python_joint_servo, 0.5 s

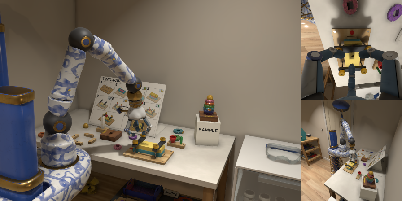R joints 43 12 11 124 -4 37 -1, 386 -209 101, 11 -7 -99, 87 -48 13, 38, tips 0 -27 132, 24 14 132, -23 13 132. Torso joints 533. Base. Camera -926 -797 708, 89 36 -29, 39 -92 4
arm.servo_j([0.753, 0.203, 0.199, 2.170, -0.066, 0.640, -0.010])
arm.gripper.move(0.038)
arm.move_thumb(0.000, -0.027, 0.132)
arm.move_index(0.024, 0.014, 0.132)
arm.move_middle(-0.023, 0.013, 0.132)
torso.move(0.533)
base.move(0.000, 0.000, 0.000)

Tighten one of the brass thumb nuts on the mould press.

arm.servo_j([0.902, 0.233, 0.311, 2.180, -0.108, 0.717, -0.960])
arm.move_thumb(0.000, -0.028, 0.132)
arm.move_middle(-0.024, 0.014, 0.132)
